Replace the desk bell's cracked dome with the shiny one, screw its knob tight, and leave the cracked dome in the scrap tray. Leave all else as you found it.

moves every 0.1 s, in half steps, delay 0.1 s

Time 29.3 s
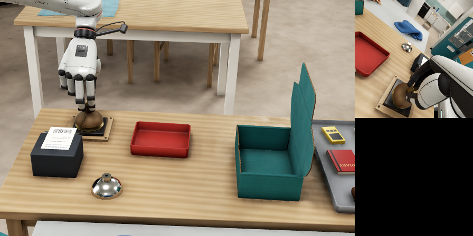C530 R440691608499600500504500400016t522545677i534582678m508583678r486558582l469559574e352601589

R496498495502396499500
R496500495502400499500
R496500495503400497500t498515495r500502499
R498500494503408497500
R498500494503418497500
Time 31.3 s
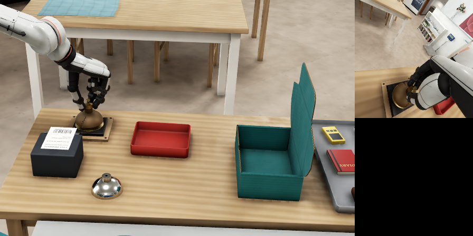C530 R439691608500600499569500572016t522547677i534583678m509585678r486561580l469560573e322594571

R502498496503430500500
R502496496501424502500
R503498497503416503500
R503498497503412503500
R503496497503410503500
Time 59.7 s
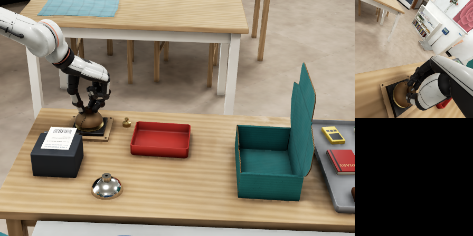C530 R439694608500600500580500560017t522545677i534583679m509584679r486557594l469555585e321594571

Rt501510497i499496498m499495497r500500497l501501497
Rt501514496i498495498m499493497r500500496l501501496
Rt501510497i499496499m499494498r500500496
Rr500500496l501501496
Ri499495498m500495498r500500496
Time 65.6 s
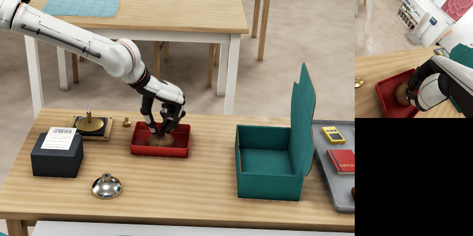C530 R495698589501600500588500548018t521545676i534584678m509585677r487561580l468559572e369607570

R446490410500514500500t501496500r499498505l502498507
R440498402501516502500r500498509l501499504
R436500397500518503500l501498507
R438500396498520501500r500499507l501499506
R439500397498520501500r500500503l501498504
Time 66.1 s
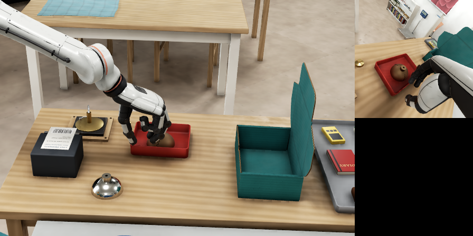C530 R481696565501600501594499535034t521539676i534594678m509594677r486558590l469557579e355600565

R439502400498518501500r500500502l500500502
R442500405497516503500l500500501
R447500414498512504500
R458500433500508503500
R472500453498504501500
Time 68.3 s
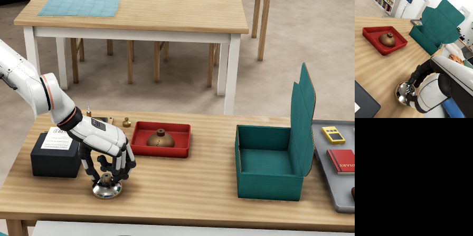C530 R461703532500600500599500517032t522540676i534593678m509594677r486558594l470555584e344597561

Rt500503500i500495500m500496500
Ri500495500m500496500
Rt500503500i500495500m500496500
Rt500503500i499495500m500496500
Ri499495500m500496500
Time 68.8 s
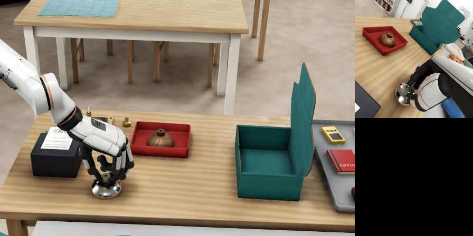C530 R461703532500600500599500517019t522545676i534585678m509586678r486558594l470555584e344597561

Rt500498501i499500500m500496501
Rt500498500m500496500
Rm500495500
Rm500494500
Rm500495500
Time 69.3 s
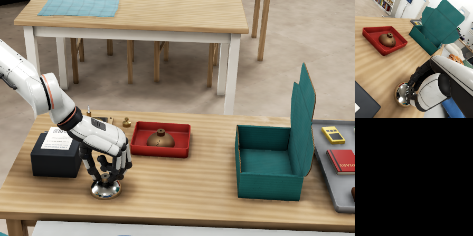C530 R461703532500600500599500517018t521543677i533584678m509580678r486558594l470555584e344597561

Rm500494500
Rt500507499i500497499m500498499r500500499
Rt500514497i500494498m500497497r500500496l501501497
Rt501519495i499492497m499496496l501501496
Rt501516496i499494498m499494497r500500496
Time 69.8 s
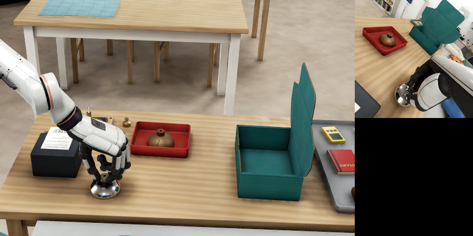C530 R461703532500600500599500517015t522544677i533582678m509577678r486558592l470556583e344597561

Rt500512497r499500496l501501497
Rt500509498i499495499m500495499r499500496l501501497
Rr500501496l500501497
Rm500496498r500501496l500501497
Rt500512497i499494498m500495498r500501496l500501497
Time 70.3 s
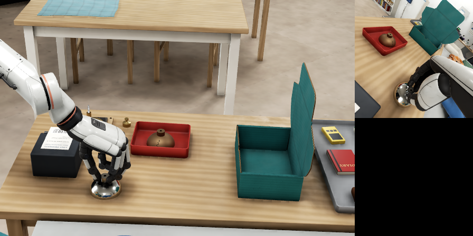C530 R461703532500600500599500517013t522545677i534582678m509576678r486558586l470558578e344597561

R498490501500498500500t500511497i499495498m500496498r500501496l500501497
R498472501l500501497
R498446504500496500500r499502498
R494424515500492500500t501513496i499494498m500495497r499502498
R490414535500490500500t501514496i499493498m500494497
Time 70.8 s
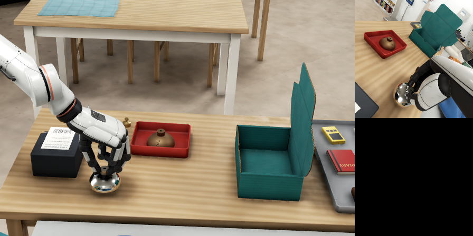C530 R461695533500600500598500519013t522545676i534582678m509577678r486560580l469559573e342597562

R481418559500488500500t501515496r500501499
R475432583501486502500m499493497
R471456597501484502500t500514496
R470472605501482502500
R467480608501482502500
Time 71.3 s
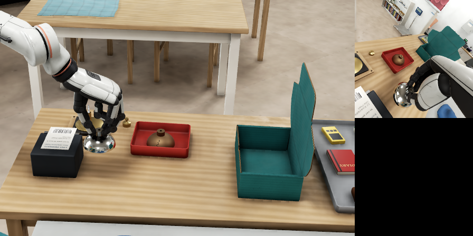C530 R455678553501600499595500532013t522546676i534582678m509577678r486561580l469559573e330594568

R465482609501482502500
R467482608503480500500
R468482609503480500500
R468484606503482500500
R468488606503484500500
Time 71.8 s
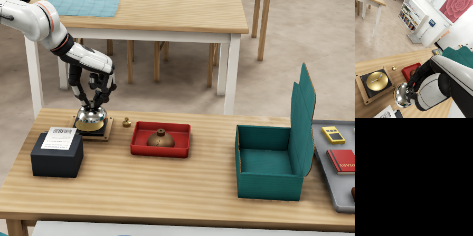C530 R446673583501600499588500548013t522546676i534582678m509577678r486561580l469559573e319594571

R468498609503484500500
R471522594501486502500
R480550563503490500500i498492497
R488564536504492502500
R494556515503494500500
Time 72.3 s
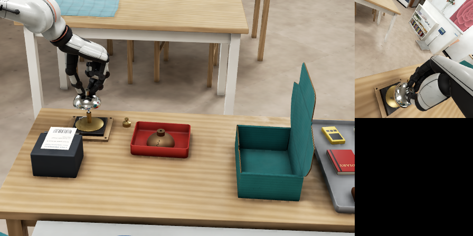C530 R440679606500600498581501558013t522545676i534582678m509577678r486561580l469559572e315594570

R498536501
R499516498
hold
hold
hold
hold
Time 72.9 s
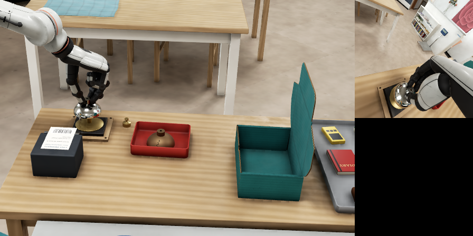C530 R440686608500600499580500560013t522545676i534582678m509577678r486561580l469559572e318594570

R500500497
R500504497
R500508497
R499510498
R499508498
R499508498
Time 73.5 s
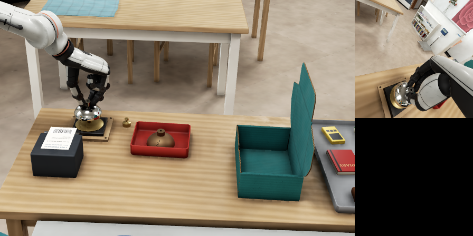C530 R440688607500600499580500560013t522545676i534582678m509577678r486561580l469559572e318594570

R499512498
R499496498
hold
hold
hold
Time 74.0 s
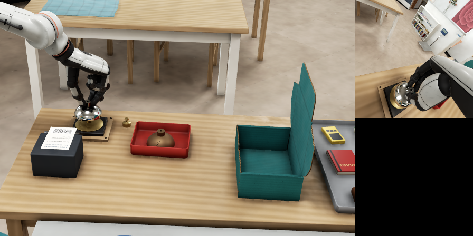C530 R440688607500600499580500560013t522545676i534582678m509577678r486561580l469559572e319594570

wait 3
R497498500
hold
R497502500
R497508500i498491497m500494497
R497510500
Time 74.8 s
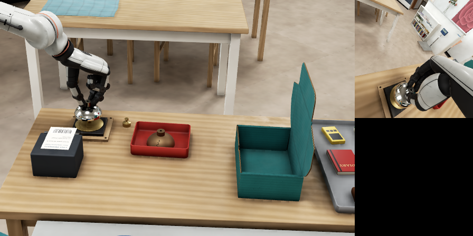C530 R440688607500600499580500560013t522545676i534582678m509577678r486561580l469559572e319594570

R497510500
R497510500
R499510498
R499510498
R499510498
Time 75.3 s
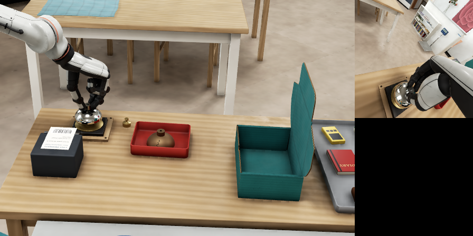C530 R440691608500600499580500560013t522545676i533582678m509577678r486561580l469559572e320594570

R499508498
R497508500
hold
hold
R499498498
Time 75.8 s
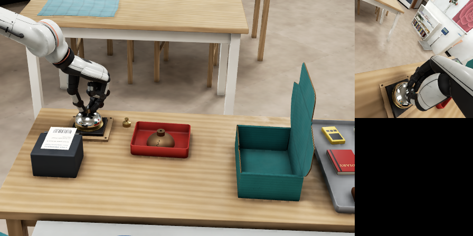C530 R440694608500600499580500560013t522545676i533582678m509577678r486561580l469559572e320594570

hold
Rt500510498i499493498m500496499
R499498498500498500500t500503499i500498499m500499499
R499500498500496500500t500499500i500501500m500501500
R499500498501496502500i500502500m500501500
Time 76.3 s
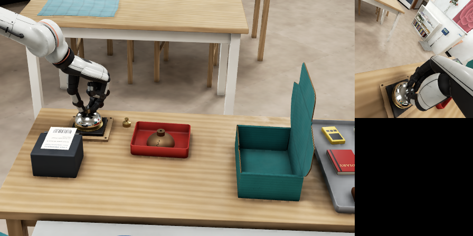C530 R439694608500600499579500561014t522544677i534582678m509577678r486561580l469559572e320594570

R499496498501494502500t500499500i500502500m500502500
R499482498500488500500t500498500i500502500m500503500
R499466498502482499500t500494500i500506500m500508500r500499502l500499502
R499460498503478500500t500493500i500509500m500515500r500496505l500500504
R502462499501478502500t500496500r500497509l501497507
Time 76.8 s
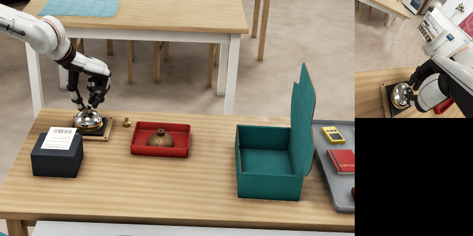C530 R439689608501600500572500569025t522540677i534588678m509584678r486560581l469559574e321594571

R502478499t500501500m500507500r500499506l501499504
R499492498501496502500t500502500r500500504l501498506
Rr500500503l501498504
R499500498500500500500r500499504l501498504
Ri500501500r500500502l500500502
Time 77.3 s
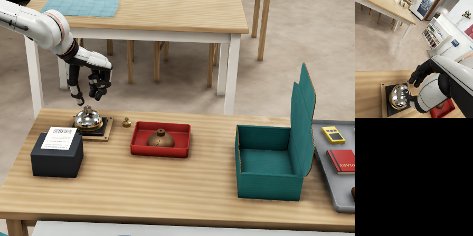C530 R439685608500600501566500575034t522539677i534594678m509594678r486557589l470556582e323594571

Rt499494501i499509502m499495497
Rt499478503i496526504m498478480r500500501l500501500
Rt500460502i494539502m499467453
Rt501457498i490542496m500478446r500500502l501500501
Rt501468495i492528494m501493459
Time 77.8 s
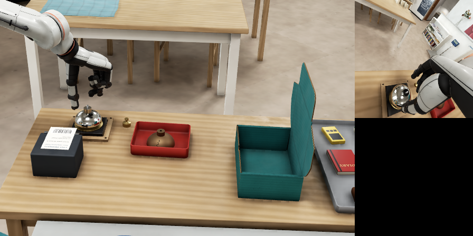C530 R439686608500600500566500575067t521507680i529629681m507564641r486557592l469556584e323594571

Ri494513496m501499479
Rm501498490
Rm501500493
hold
hold
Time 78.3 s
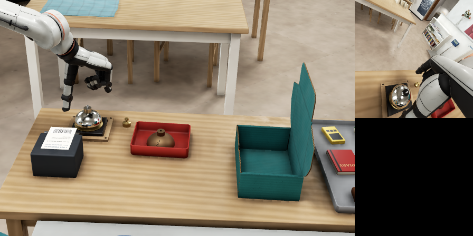C530 R439686608500600500566500575099t522484675i521649676m509562607r486557594l470556585e323594571

R506500501500498500500t500509502i500497501m500500499
R511502501500496500500t500515502i500492502
R513502503500496500500t500517501i500489501
R513500503500496500500t500512500i500489501
R513502503500494500500t500510500i500489500
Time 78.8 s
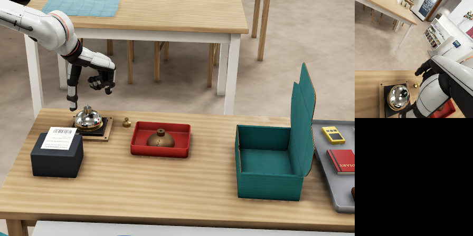C530 R442686608500600500564500577077t522501677i521638678m509562606r486557594l470556585e326594571

R513504503500494500500t500512500i500488500
R518504503502492499500t500514500i500489500
R525504505502488499500t500511500i500489500
R528506506500484500500t500508497i500488500
R528508506500484500500t500508491i500489495
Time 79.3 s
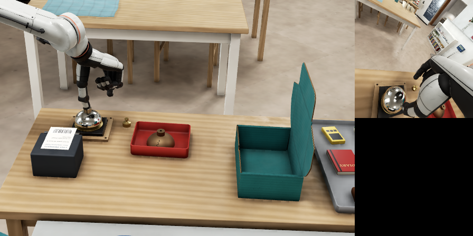C530 R447687610500600500557500582051t522519677i521619678m509562606r486557594l470556585e333595572

R528506506502486499500t500509483i500488486
R525506505502486499500t500506487i502488479
R525508505500484500500t500503491i502490485
R525512505500482500500t502507493i502491493
R525512505502482499500t502509495i501497499
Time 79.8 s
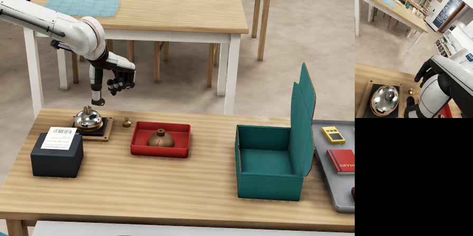C530 R455690611499600499544501590029t522530659i523599657m509562606r486557594l470556585e346597572

R525512505502482499500t501503497i501497500
R525512505502482499500i500498500
R524514504500482500500t500499500
R521518503500484500500t500503500
R515520503502484499500t500503499i500498499
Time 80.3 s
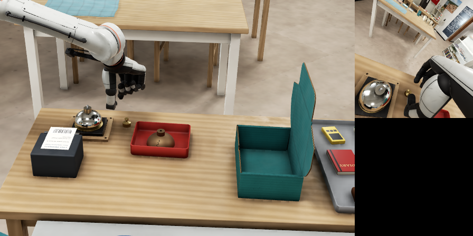C530 R462694613500600499527501596022t524535655i524595657m509562605r486557594l470556585e359602573

R514522504502484499500t501506498i501495498m500500497r500501497l500500497
R514522501500486500500t500502500i500501500m499500500r500500501l500499500
R513522503500486500500i500502501m500500501r500500501l500500501
R513522503500486500500
R508518501500490500500
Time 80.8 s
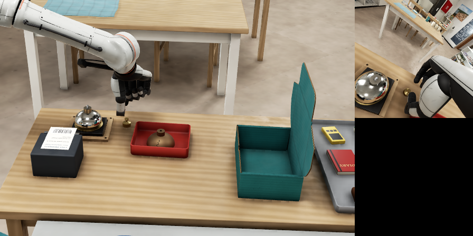C530 R467701614500600499513501599017t524539655i524594657m509562605r486557594l470555585e368607574

R503514500502494499500
R500512500502496499500
R499512498500496500500
R499512498500496500500
R500512500500496500500
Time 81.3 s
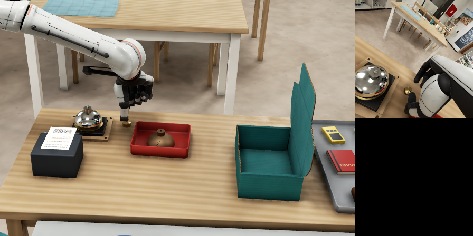C530 R468705615500600500507500600018t524539655i524595657m509562605r486557594l470556585e373610574

hold
R499500498
hold
hold
R500520500
R500540500
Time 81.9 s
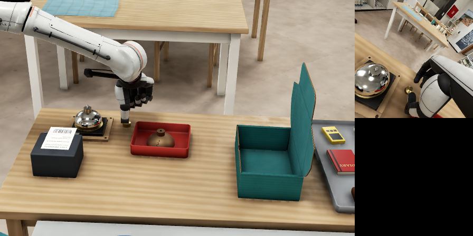C530 R468707615500600500505500600018t524539655i524595657m509562605r486557594l470556585e374611574

R498546501
R500534500
R498518501
hold
R499500498
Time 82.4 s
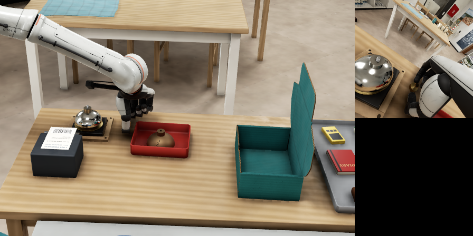C530 R469716615499600500505500600017t524539655i525594656m509562605r486557594l470556585e377613575

hold
Rt501503500i500497500
Rt500505500i500495500
hold
Rt500503500i500495501
Ri500496501
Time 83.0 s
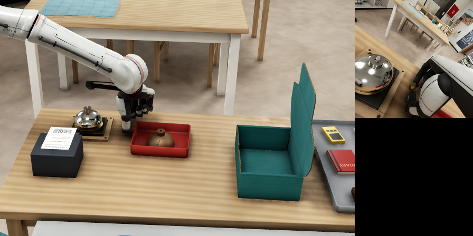C530 R469716615500600500505500600011t524543655i525590656m509562605r486557594l470556585e377613575

Rt500502500i500500501
R497500497t500500498i500498498m500500499r500500499l500500499
Rt501504497i501495497m500500496r500500496l501500496
Rt501506496i502491496m500499495
Ri501493497m500500495r500500496l501501496
Rt501508498i501492498m500500495r500500496l501501496
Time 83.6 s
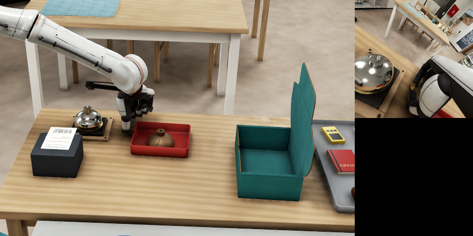C530 R469717615500600500505500600008t525545653i525587655m509562602r486557591l470556582e377613575

Rm500500496r500500496
Rm500500496r500501496l500501497
R497496500502498499500m500500496r500501496l500501497
R497482500502496499500m500500496r499501496l500501497
R499462498500492500500m500500496r499501496l500501497
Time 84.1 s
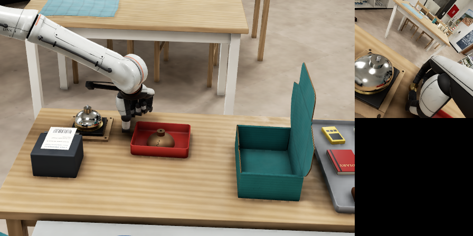C530 R469716615500600500505500600008t525545654i525586656m509562595r486558584l470558576e377613575

R495438497500486500500
R486420496500478500500i501492496m500501497r500502498l500501498
R475412492500472500500
R464414491500468503500m500502498r500502499
R447424486500466503500
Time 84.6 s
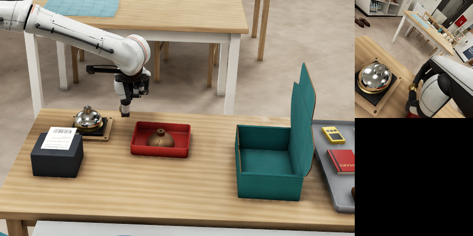C530 R466700614501600500488500599008t525545654i525586656m509563589r486560580l469559573e374611575

R435432484500464503500
R424448480500464503500
R418466479500466503500
R425498481498470504500
R439526486498476504500
